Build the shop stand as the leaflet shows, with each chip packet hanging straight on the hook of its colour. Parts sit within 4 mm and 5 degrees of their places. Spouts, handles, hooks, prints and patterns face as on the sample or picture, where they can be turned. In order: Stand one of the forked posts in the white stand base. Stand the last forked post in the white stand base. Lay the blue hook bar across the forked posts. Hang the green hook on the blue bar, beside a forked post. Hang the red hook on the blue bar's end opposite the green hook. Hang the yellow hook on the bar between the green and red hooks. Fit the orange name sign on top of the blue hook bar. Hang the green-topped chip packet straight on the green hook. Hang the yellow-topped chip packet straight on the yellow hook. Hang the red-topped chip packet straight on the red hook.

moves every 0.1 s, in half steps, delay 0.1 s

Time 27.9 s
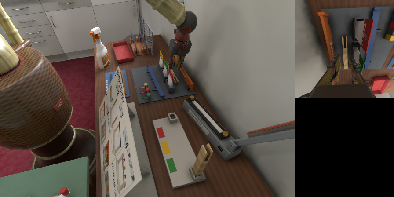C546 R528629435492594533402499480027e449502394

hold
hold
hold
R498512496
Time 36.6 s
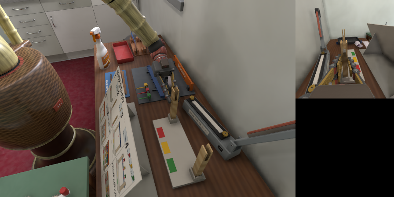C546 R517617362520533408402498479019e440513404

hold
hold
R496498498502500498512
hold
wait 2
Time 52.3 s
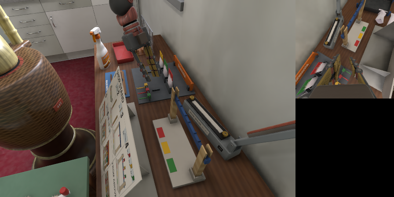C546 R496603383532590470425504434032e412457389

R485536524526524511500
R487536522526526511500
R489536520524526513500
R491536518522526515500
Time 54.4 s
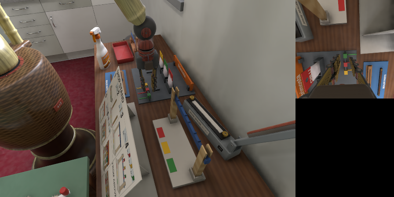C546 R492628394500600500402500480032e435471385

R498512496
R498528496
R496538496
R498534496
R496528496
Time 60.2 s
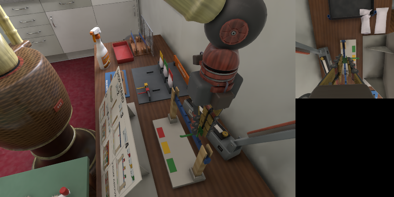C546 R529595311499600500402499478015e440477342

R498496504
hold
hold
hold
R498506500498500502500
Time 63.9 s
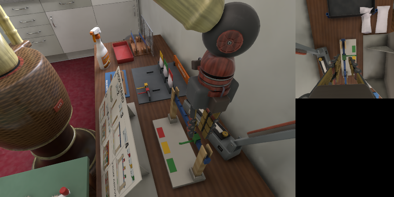C546 R528597313498600499402498478027e441478343

R454446581500504500500
R451462588
R449472592500504502500
R449484594
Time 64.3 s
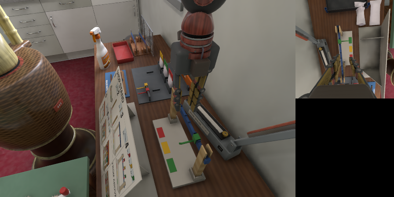C546 R519586329499600499402499480032e432463353

R449492594502502500500
R451504596502502500500
R453512595
R457524593
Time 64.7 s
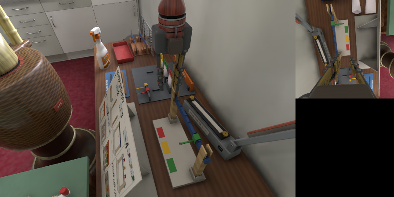C546 R509585349499600498402499482032e424455363

R459534589
R461544587502500500500
R465548585
R466556583
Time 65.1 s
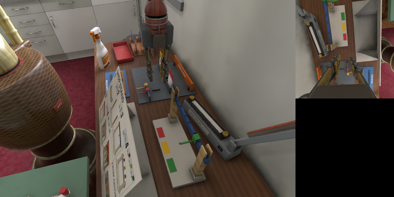C546 R500592368499600498402498483032e422453372

R470560579
R472568575504498500500
R476570573
R478574567502498498500
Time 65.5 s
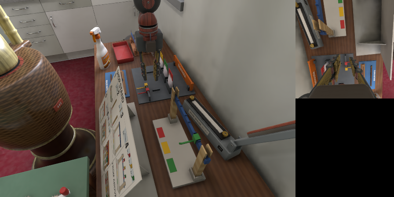C546 R494605385499600499402498482032e425458380

R482574563502496498500
R484570553
R489558540
R493542526
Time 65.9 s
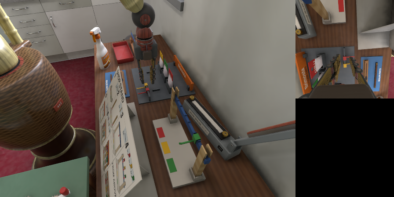C546 R491621399499600499402499480032e430467388

R494528516
R496512506
hold
hold
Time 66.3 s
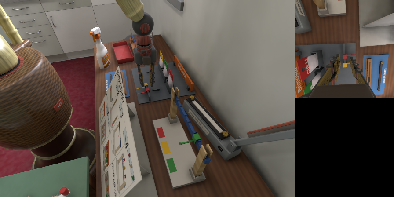C546 R490629403499600499402499480032e433472391

hold
hold
R500496498
hold
R500496498
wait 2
R498496498
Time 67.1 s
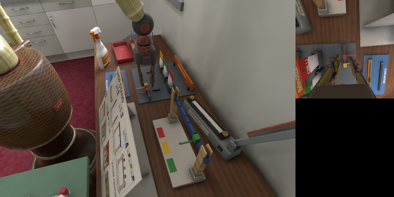C546 R490629403499600500402499480032e433472391

R498504498
R498518496
R498532496
R498536496
R498532498
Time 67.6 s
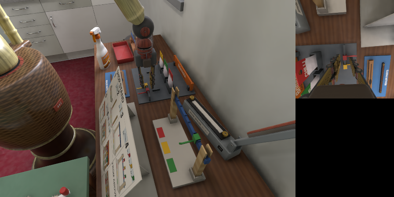C546 R490632402499600500402499480032e435475391

R498524498
R498514500
R498504498
hold
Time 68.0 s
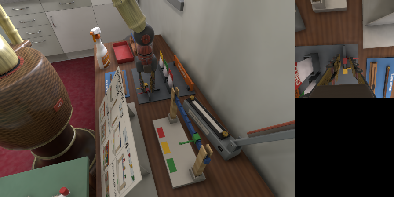C546 R490639402499600500402499480032e437479391

R496496498500500498468
R498496500
R498496500500500500500
hold
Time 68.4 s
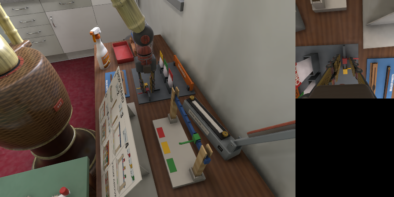C546 R490639402500600500402500480032e437479391

hold
hold
hold
hold
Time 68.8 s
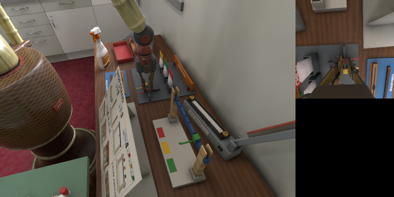C546 R490639402499600499402499480015e437479392

hold
hold
hold
hold
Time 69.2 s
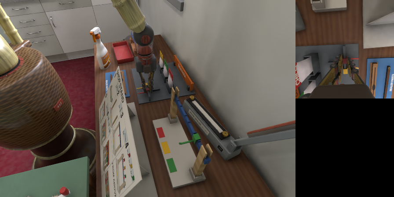C546 R490639402499600499402499480015e437479392

R498476498
R498456496
R502436492
R504428484
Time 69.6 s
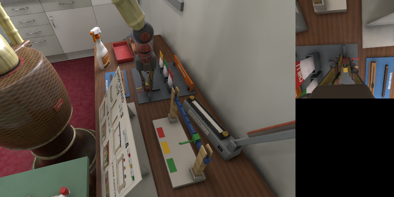C546 R490635402500600500402500480015e436476391

R513416466
R520408447
R528406437
R528410433
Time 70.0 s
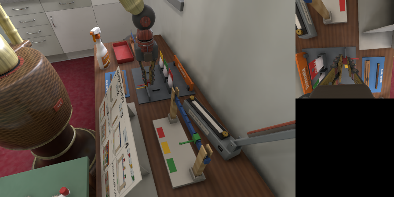C546 R493618396500600500402500480015e430465386

R534412429498502502500
R536416427
R538422423
R540428421
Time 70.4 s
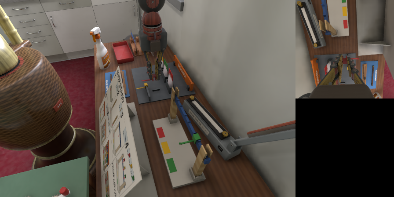C546 R500600381499600500402499481015e425457377

R543436415500498500500
R547446411498496500500
R551468406498496502500
R553490406
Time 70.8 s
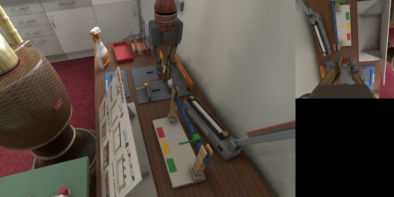C546 R509588364499600500402499480015e425456369

R544520421500498500500
R534536441
R521538465498498498500
R509528482
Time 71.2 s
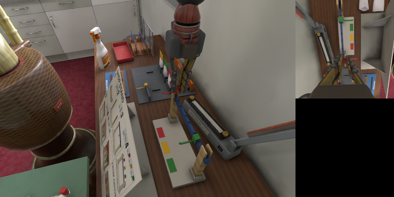C546 R519590348497600500402497478015e433464361

R502514494
hold
hold
hold
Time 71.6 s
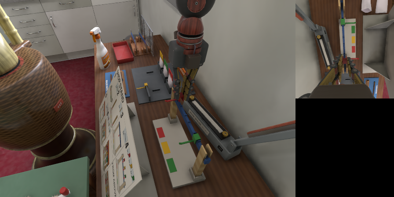C546 R521595345498600499403498478015e435467360

hold
R496498500
hold
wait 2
R498508500
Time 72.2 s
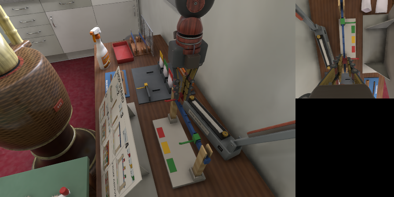C546 R521595346498600499403498478015e435467360

R498518500
R498522500
R498516498
R496516498
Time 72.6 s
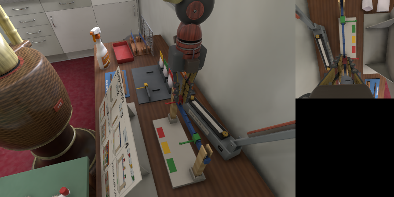C546 R521599346498600499403498478015e437469360

R496518498
R498522500
R498522500
R498514498
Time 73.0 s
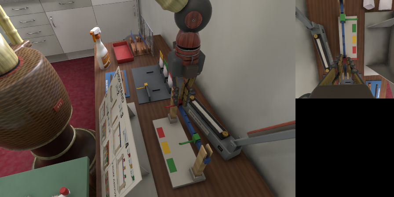C546 R521604346498600499403498478015e438471360

hold
R496496498
hold
hold
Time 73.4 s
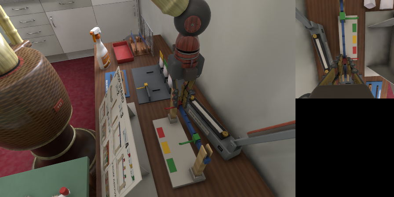C546 R521605346498600499403498478015e439472359

R498494500500500500512
hold
R498496498
hold
hold
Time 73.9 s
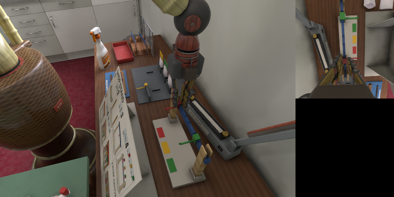C546 R521605346498600499403498478022e438472360

hold
hold
hold
R498476500
R496454502
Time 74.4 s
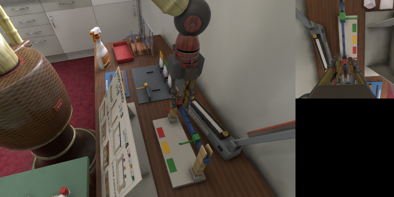C546 R521605346498600499403498478027e439472359

R490428514
R481422533500502500505
R472430557
R462452575500504500500
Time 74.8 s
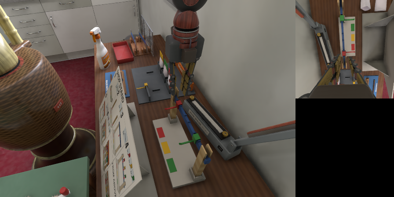C546 R519591350499600499402499478027e433464362

R457480585
R457504589502502500500
R457526587502502502500
R458538583
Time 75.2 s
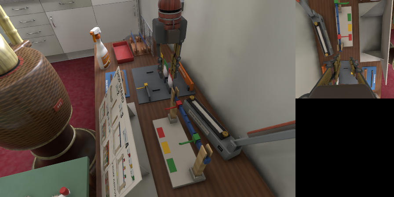C546 R510588369499600499402499480032e426456371

R460548579502502500500
R460554577
R460558573
R462562571
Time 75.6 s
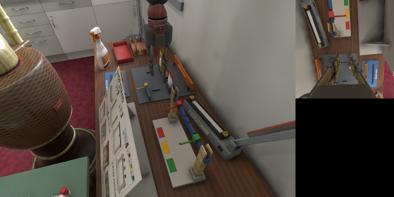C546 R502599386499600499402499481032e426458379

R464564569
R464566567502498498500
R464566565
R464566561
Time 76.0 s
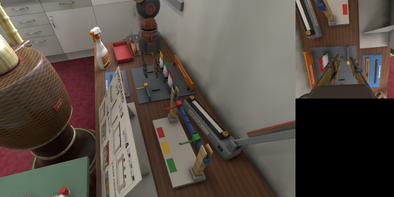C546 R495614400499600499402499480032e428463387

R470558553
R475548543
R483534529
R488522516
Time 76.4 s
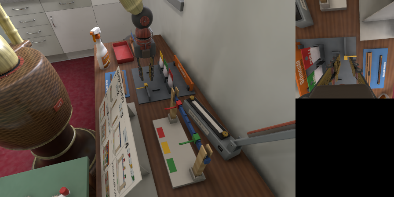C546 R489626411499600499402499480032e431470395

R492510506
hold
hold
hold
R498512498
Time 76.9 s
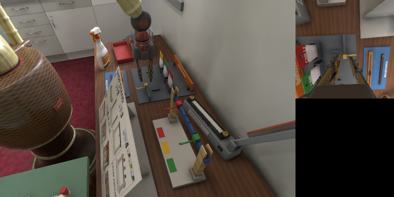C546 R488629413499600499402499480032e432472397

R498528498
R496536498
R498534500
R498528500
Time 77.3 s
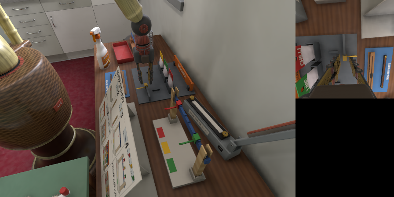C546 R488634412499600500402499480032e434476397

R496520498
R498508498
hold
hold
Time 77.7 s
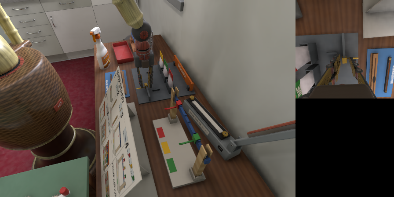C546 R488639412499600500402499480032e436479398

R498496500500500500468
hold
hold
hold
hold
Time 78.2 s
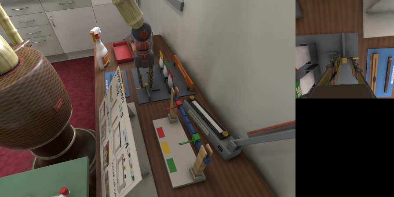C546 R488639413499600499402499480032e436479398

hold
hold
R498496498
hold
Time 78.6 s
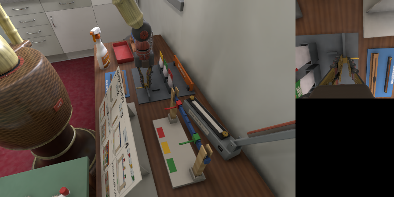C546 R488639413499600499402499480015e436479398

hold
hold
hold
hold
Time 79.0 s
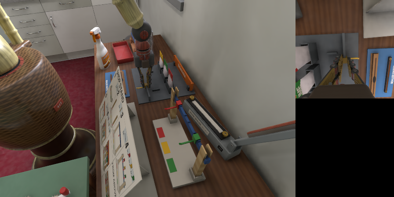C546 R488639413499600500402499480015e436479398

hold
hold
hold
hold
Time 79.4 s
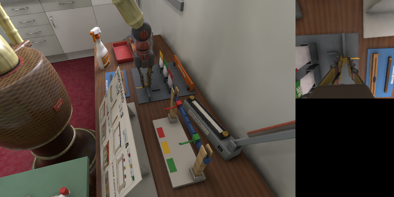C546 R488639413499600499402499480015e436479398

hold
R498494498
R498478498
R498460498
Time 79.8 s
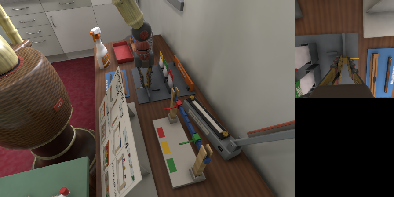C546 R488639413499600499402499480015e436479398

R500444496
R502436488
R509426470
R516420447
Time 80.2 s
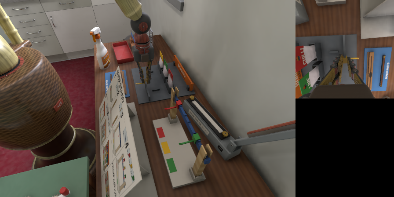C546 R488629412500600500402500480015e432472396

R522420433
R526424427
R528428423
R528430423498502500500
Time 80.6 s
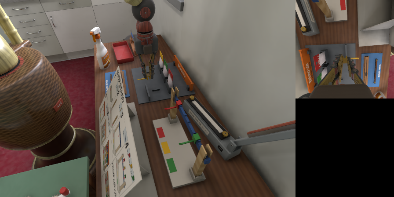C546 R493613399500600500402500480015e427463387

R530432421
R530436419500502500500
R534436417500502500500
R533440415
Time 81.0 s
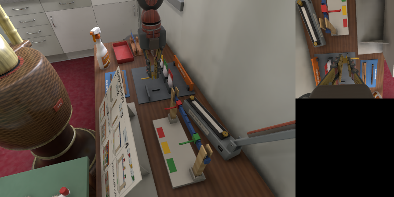C546 R499600383500600500402500481015e424457378

R533446413
R535452411498500502500
R537458409
R539466407
